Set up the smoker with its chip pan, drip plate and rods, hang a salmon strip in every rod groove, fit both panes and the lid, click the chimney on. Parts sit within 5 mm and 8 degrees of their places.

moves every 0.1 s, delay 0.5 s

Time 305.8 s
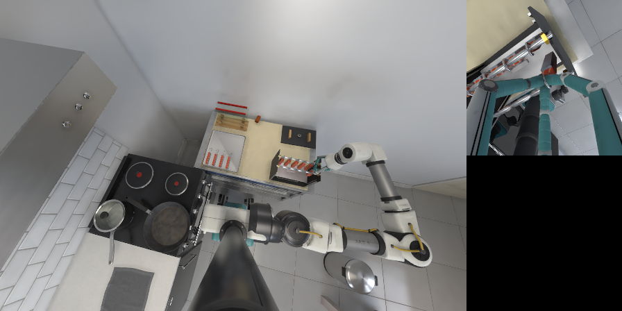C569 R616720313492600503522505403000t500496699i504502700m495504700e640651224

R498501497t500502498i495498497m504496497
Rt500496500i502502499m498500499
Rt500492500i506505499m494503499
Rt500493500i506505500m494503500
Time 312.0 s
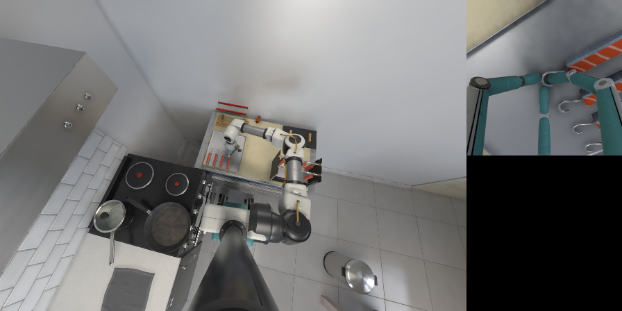C569 R492774362500600500404500471012t500488699i511506699m490506700e571675329

Rm507496496
Rt500506498i492496497m508496497
Rt500504499i496497499m505496498
Ri497498499
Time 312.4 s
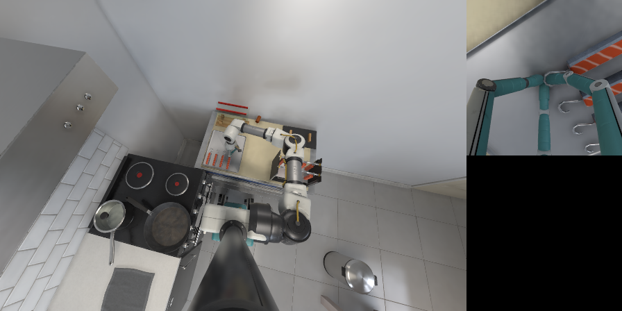C569 R492774362500600500404500471002t500493700i508504700m494503701e571675329

Rt500503501i503501502m499500501
hold
Rt500499500i501499501m501498500
Rt500505497i492495497m508494496
R499498499t500507497i491494496m510493496
R499493498i492495497
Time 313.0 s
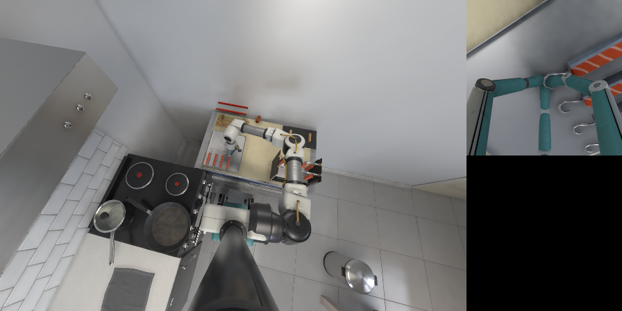C569 R492774362500600500404500471000t500494699i504503698m497503699e571675329

R498486496
R497476494
R497467490
R496457485
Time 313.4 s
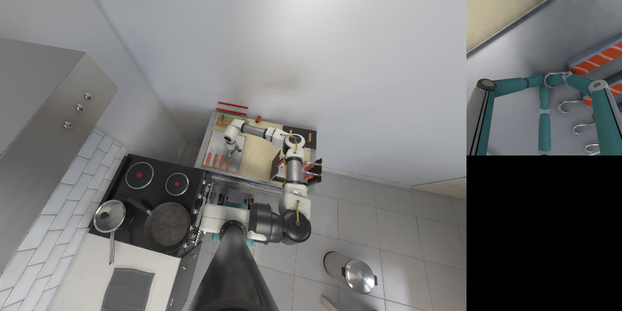C569 R492774362500600500404500471000t500494699i505503700m496503700e571675329

R496457483e507475503
R496468487
hold
hold
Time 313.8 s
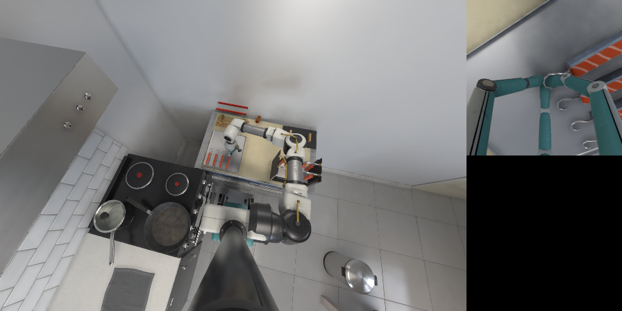C569 R492771361500600500404500470000t500494699i503503699m498503700e571673329

Rt500505498i496497498m506496497
Rm505495497
R498496497i497496498m504495497
R497486492500499500500i498496498
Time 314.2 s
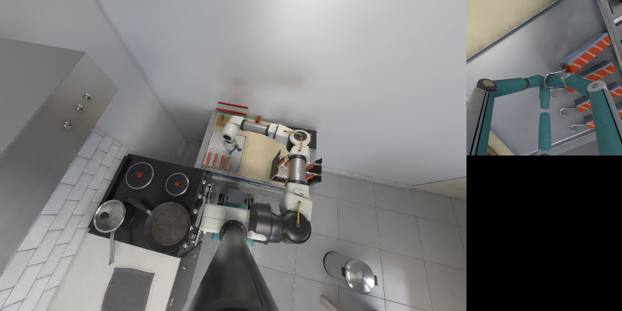C569 R491759357500600501404500471000t500494700i504503699m497503700e573666330

R496474486500498500500m504496497
R495466481i498497498m503496498
R495460477500497500500i498497498
R497453472500493500500i498497498
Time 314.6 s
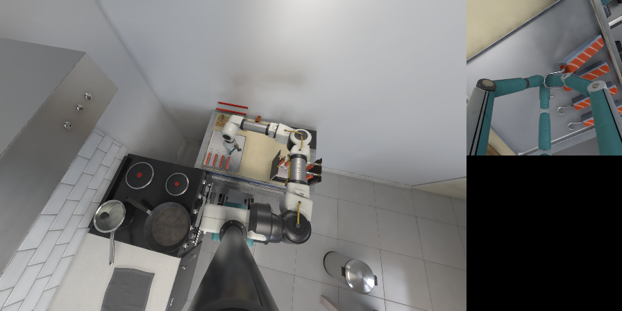C569 R491757356500600500404500471000t500494699i504503699m497503700e574665330

R501446470500488500500
R509442470501483500500
R517439473501480500500i495496498m505495497
R528440478501477500500t500506498i494496498m506495497
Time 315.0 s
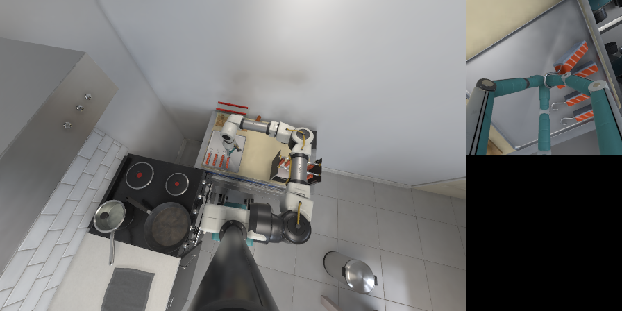C569 R490750352500600501405500469000t500494699i505503699m496503699e574662330

R536440482501475500500m507495497
R543442486501474500500i493496498m508495497
R546442488501473500500t500506498
R548443489501473500500
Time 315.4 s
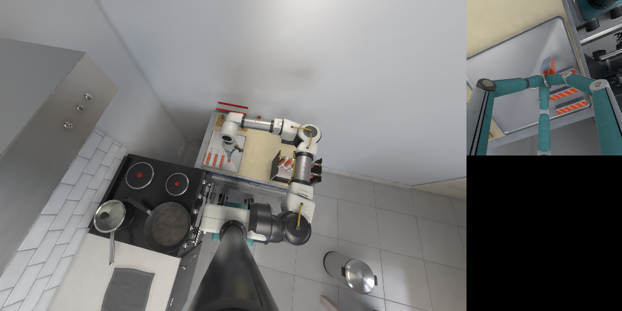C569 R491734344499600502410500457000t500494699i506503699m496502699e578654330

R550445489501473500500
R551448489501473500500i494496498
R552452489501473500500i494496498m507494497
R554457489501473500500i493496497m508494497e547489456
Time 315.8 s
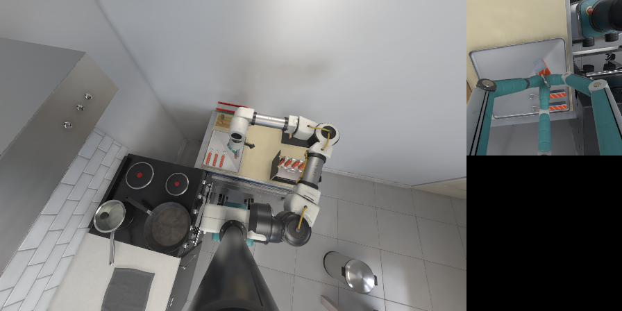C569 R502716338498600503424500435000t500494699i505502699m496503699e589644325

R556463489501473500500i492496497
R560471488501473500500
R563478487501473500500
R566485487501473500500t500507498
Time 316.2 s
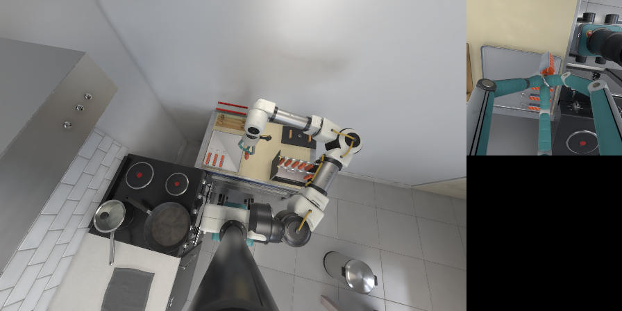C569 R517699336496600504446501416000t500494699i505502699m497503699e604638315

R569492486501473500500
R570499486501474500500
R571506485501476500500
R569514485501479500500
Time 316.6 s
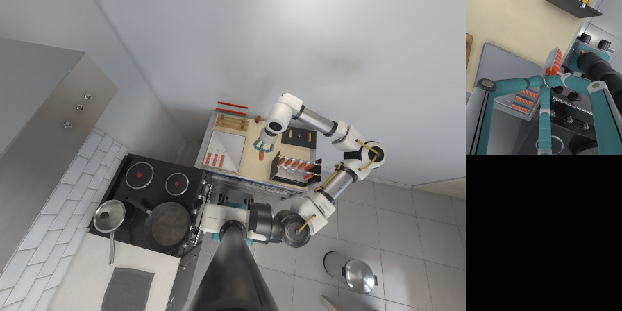C569 R535688333494600504472502404000t500494699i503503699m498503699e618635302

R567521485501483500500
R564529485501487500500
R562535484501491499500
R559541484
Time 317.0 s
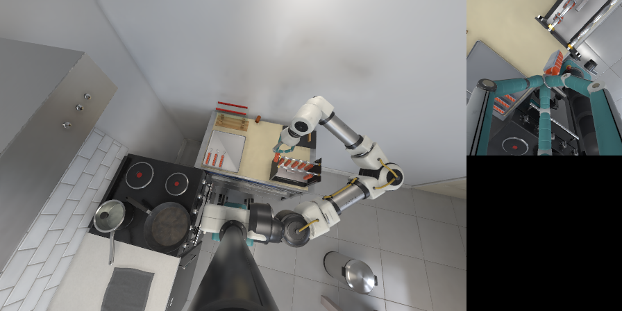C569 R556686329492600503500503400000t500494700i503503699m498503699e631640283

R556545484500497499500
R551546484
R546545485
R538540487
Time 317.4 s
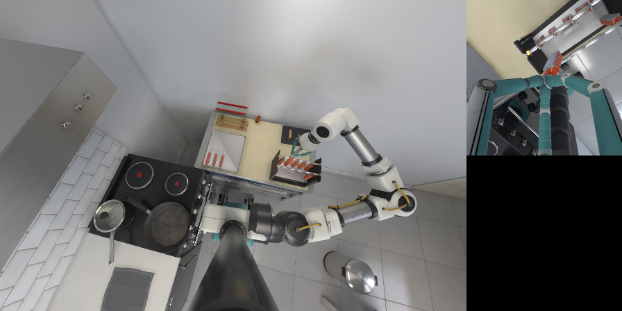C569 R577693325491600503518504402000t500494700i503503699m498503699e639646262

R530533489
R520525491
R513517494
R506509496
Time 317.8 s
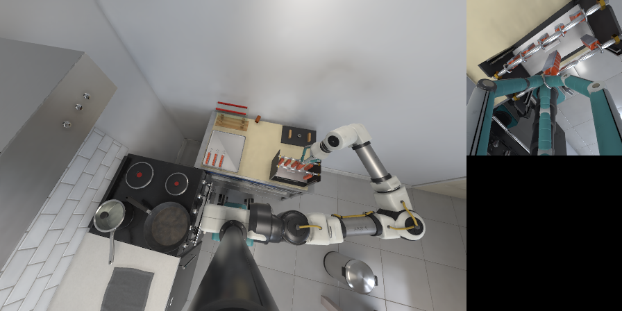C569 R595707320491600502522504402000t500494700i503503699m498503699e641649243

R502504498
hold
hold
hold
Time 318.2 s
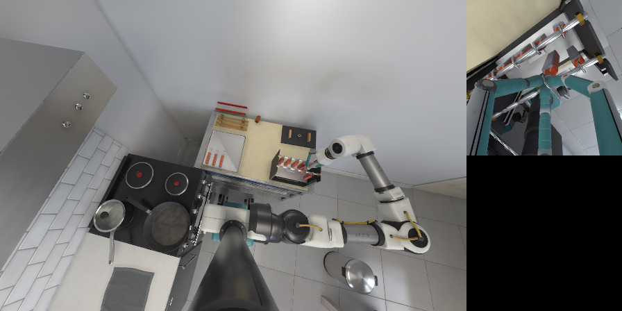C569 R604718317491600502522504402000t500494700i503503699m498503699e641650233

R498499498
R497500496
R496501493501500500500
R496502491
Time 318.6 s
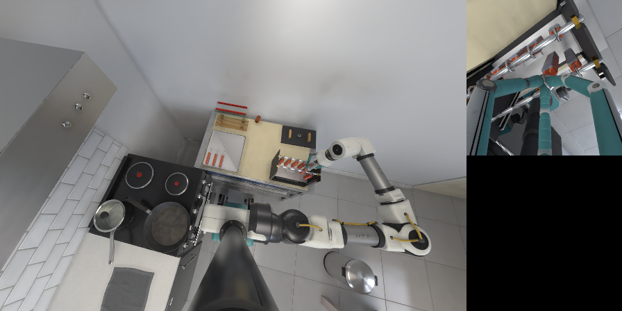C569 R606720317491600502522504402000t500494700i503503699m498503699e641650231

R495504489
R496504488
R496505489
R496504491
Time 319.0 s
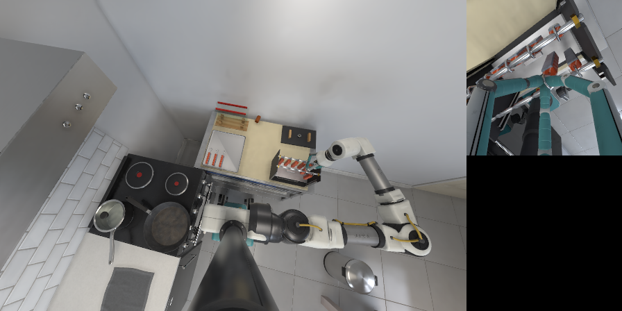C569 R605720316492600502522504402000t500494700i503503699m498503699e641650231

R497503493
R498502495
Rt500503498i497497498m503497498
Rt500497499i504501499m496501499
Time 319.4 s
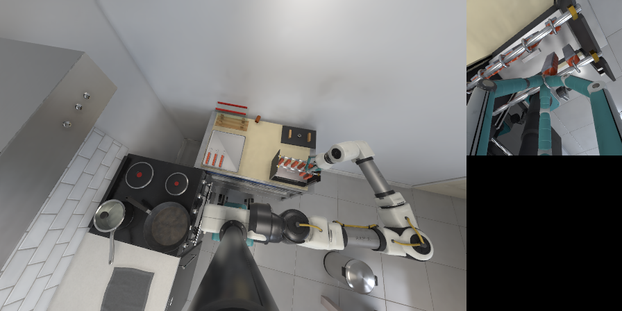C569 R605722313491600503522505403000t500494700i503503699m498503699e640649228

Rt500493500i508503500m491504500
R498499499i507504501
Ri505503501
hold
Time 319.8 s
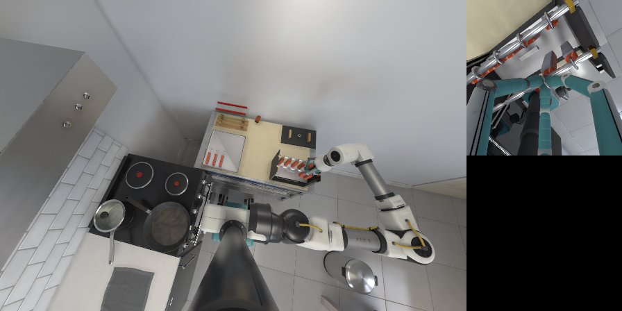C569 R604723312491600503522505403000t500494700i503503699m498503699e640649226

hold
hold
hold
hold
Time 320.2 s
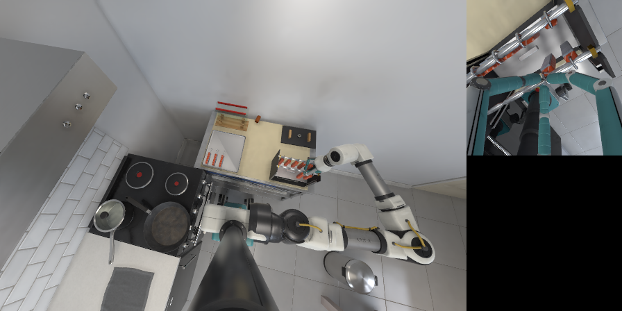C569 R604723311491600503522505403012t500487699i510506699m490506699e640649226

Ri501501501
hold
R498494499
R497484500i502501501
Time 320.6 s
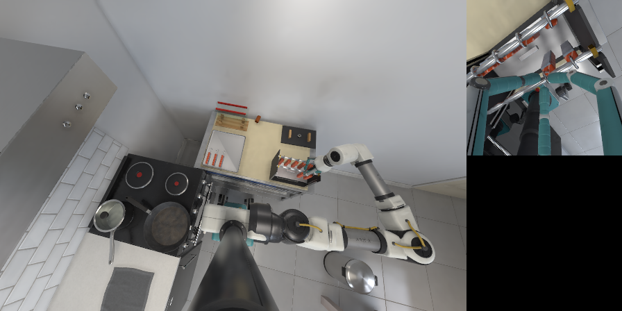C569 R604723311491600503522505403013t500487699i511506699m489507700e640649226

R490477503500502500500i501500500
R478476508499507499500i499499500
R463479514499512499500i499499499
R448482521499516499500
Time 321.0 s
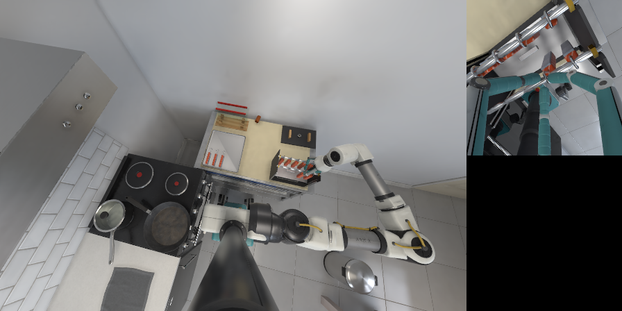C569 R604723311491600503522505403013t500487699i511507699m489507700e640649226

R438486525499519499500
R431491528499520499500
R429497528499521500500e493500574
R429504529499522500500e487497576
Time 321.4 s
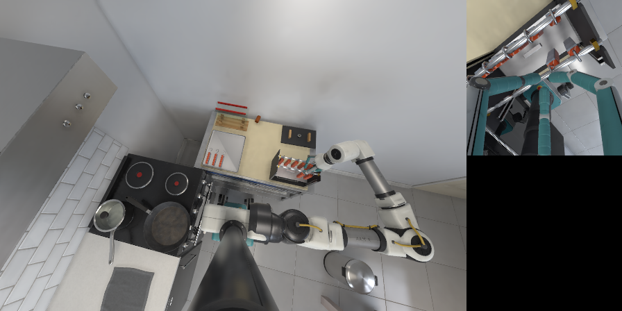C569 R601717313492600503518505402014t500487699i512507700m489507700e640649228

R430510528499523500500
R430517527499524499500
R431522526499524499500
R433526526499524499500
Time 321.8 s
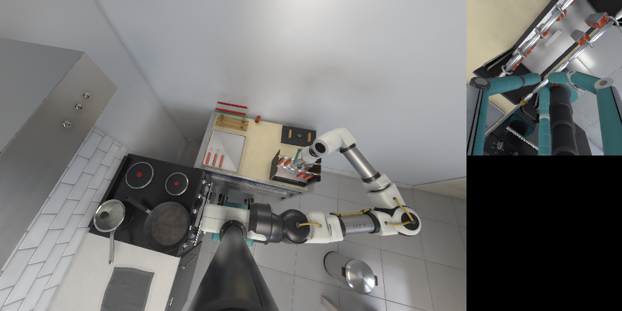C569 R583714321494600503499503400013t500487699i511506699m489507700e641651246

R434528526499523500500
R434530526499523500500
R434530526500522500500e456515558
R434531526500522500500
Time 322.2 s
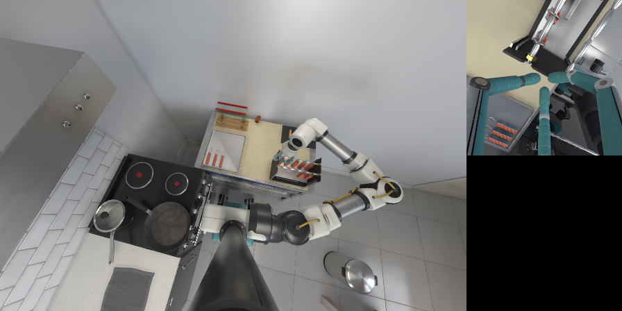C569 R562717330495600503475502403013t500487699i511506699m489507700e636651271

R434531525500522499500
R434531526499522499500
R434531526499522499500
R434530526500522500500
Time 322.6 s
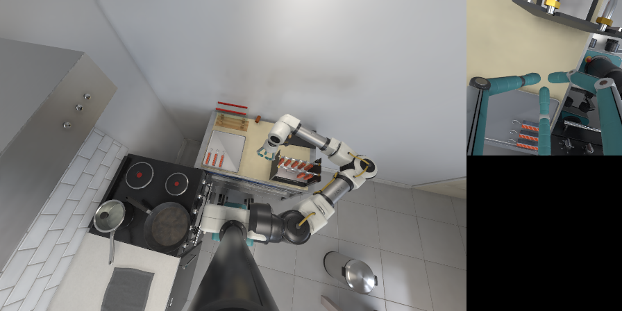C569 R542726338497600502452501413013t500487699i511506699m489507700e624655294

R435530526500522500500
R435531525500522500500
R435531526500522500500
R435531526500522499500
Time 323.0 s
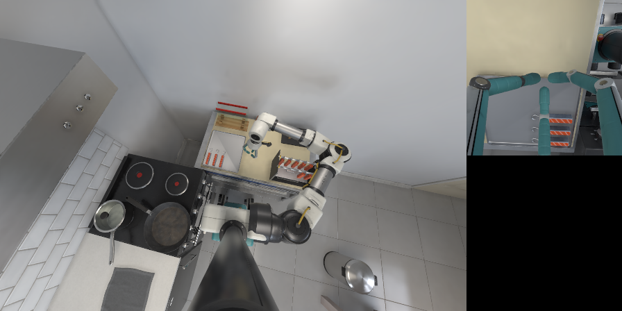C569 R522736346499600502432500426013t500487699i511506699m489507700e608661312

R437532525500521499500
R442535522500520500500
R453536518500516500500
R469535511
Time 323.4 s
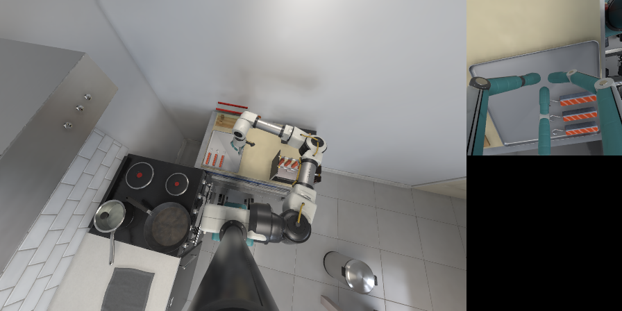C569 R503746355499600501417500444013t500487699i511506699m489507700e589668323

R484528506501505500500
R493518502
hold
hold
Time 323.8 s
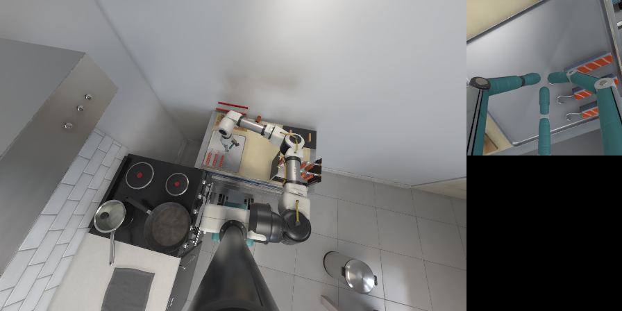C569 R485757363501600500407500465013t500487699i511506699m489507700e568674330

hold
hold
R500509498
R501518497500501501500
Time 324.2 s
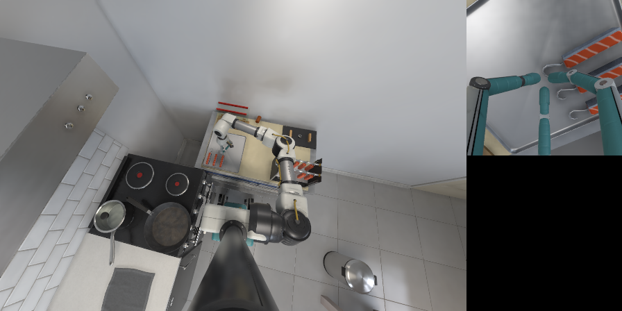C569 R479765365501600500404501471013t500487699i511506699m489507700e560680330

R501524497
R501523498
R500515499
hold
hold
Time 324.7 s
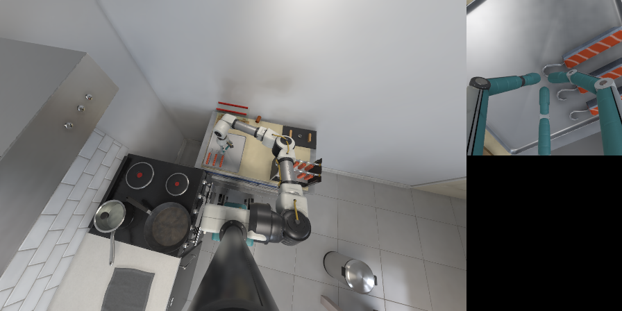C569 R479766365500600500404500471013t500487699i511506699m489507700e560680330

Rt500503500i499499501m502498500
R499500499t500505500i497498501m504497500
Rt500505500i496498500m504497500
Rt500499500i495497500m505498500
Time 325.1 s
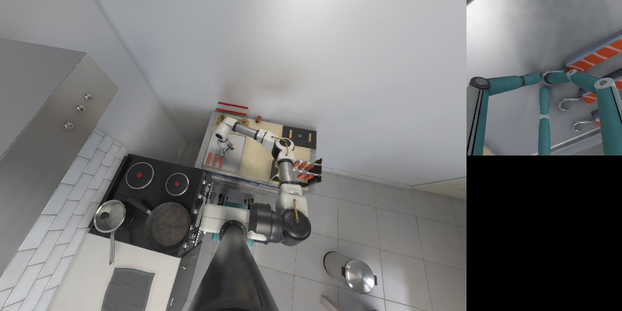C569 R480773364500600500404500471013t500487699i511506699m489507700e560684328

Ri495497500m505498500
Ri499500500m505498500
Rt500506499i495498498m505498498
Rt500509498i493496496m507497496
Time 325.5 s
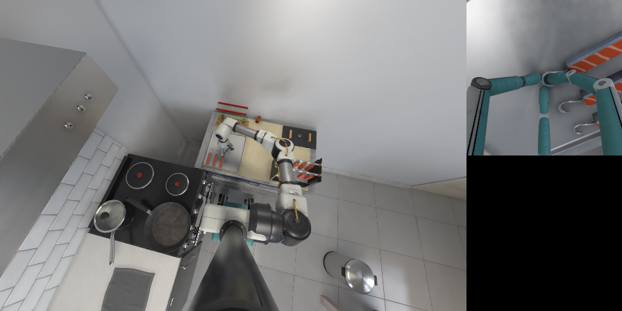C569 R480774365500600500404500471009t500489700i510506700m491505700e559684328

Rt500507498
Rt500505498i493496497m505496497
hold
hold
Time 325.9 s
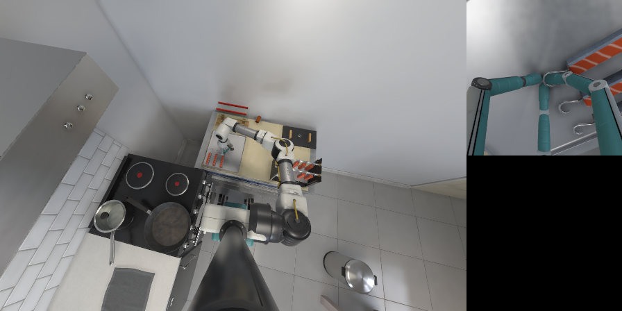C569 R480774364500600500404500471005t500488700i507504700m494503700e559684328

R499493498t500503501i503501501m497501501
R498486496e501491504
R498476494t500504500
R497467490i496497499m504496499
R496457485t500505497i492495497m508494497
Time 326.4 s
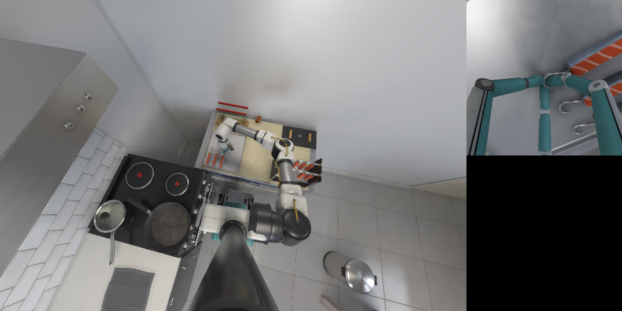C569 R480774364500600500404500471000t500493699i503502698m497503698e559684328

R494448479
R492442472500498499500t500505498m507495497
R492439468500496499500i494496498
R496438465500493500500
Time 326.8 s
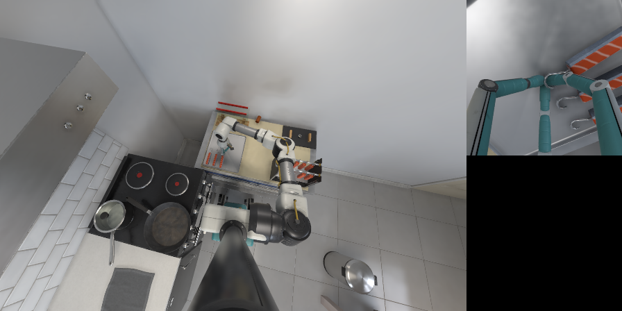C569 R479770363500600500404500471000t500495700i506504699m494505699e560682329

R502439464500489500500
R512441466500485500500
R522443469500481500500
R534446475500479500500
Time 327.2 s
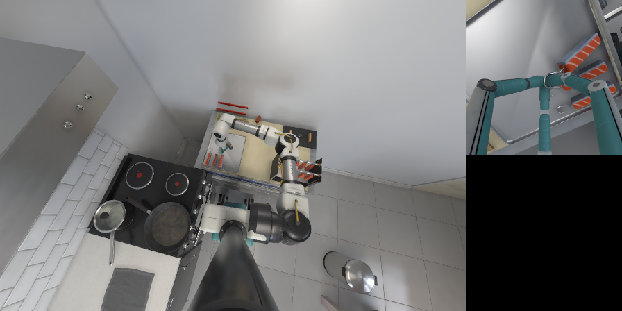C569 R478754357500600501404500471000t500495699i504502699m496503699e563675331

R544448479501477500500
R553450483501476500500
R557452485501475500500
R560453486501475500500
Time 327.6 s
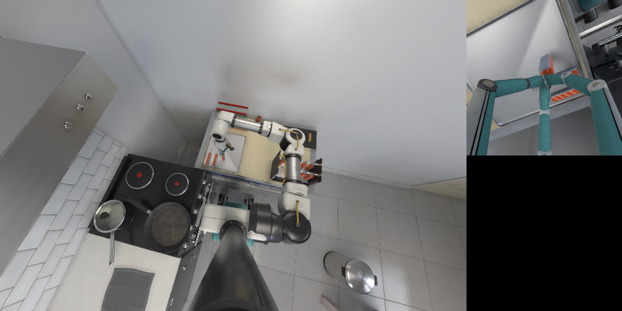C569 R479736347499600501409500459000t500495699i505501699m496503699e566666332

R560454487501475500500
R560454487501475500500
R560454487501476500500
R561454487501475500500e556474457
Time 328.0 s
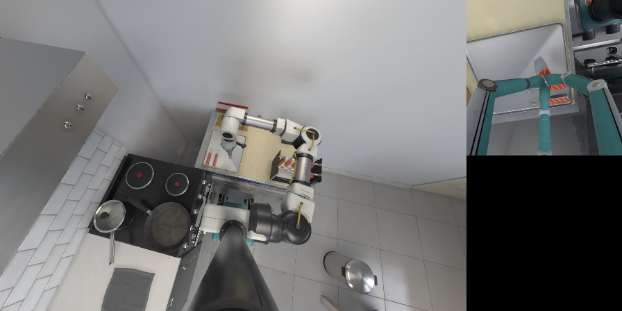C569 R493720341498600502421500438000t500495699i505501699m496503699e579658329

R561455488501475500500e556472452
R560457488501475500500e552476450
R559460487501475500500e548485449
R560466487501475500500
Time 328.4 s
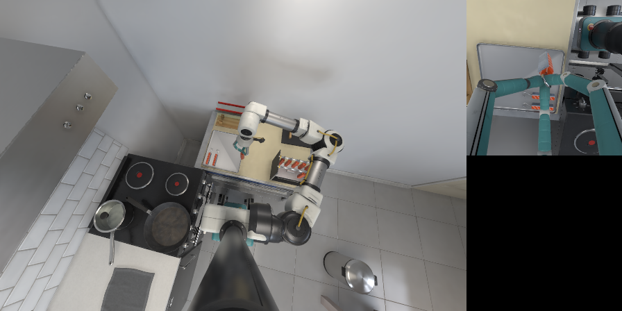C569 R511705337496600503441501420000t500495699i505501699m496503699e597651321

R561472487501475500500
R564481487501475500500
R565491486501476500500
R566503486501478500500
